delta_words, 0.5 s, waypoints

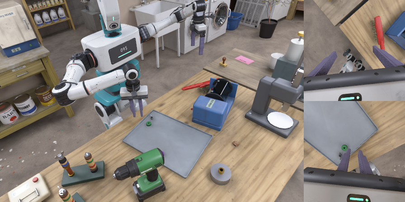R -136 726 777, 0 100 0, -100 0 -1, 27. L 239 602 1230, 0 100 0, 21 0 -98, 128. Base. Camera 832, -6 64 77, 100 9 0

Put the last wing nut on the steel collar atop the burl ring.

R right 63 down 50 away 60 ccw 13 L right 0 B500500500
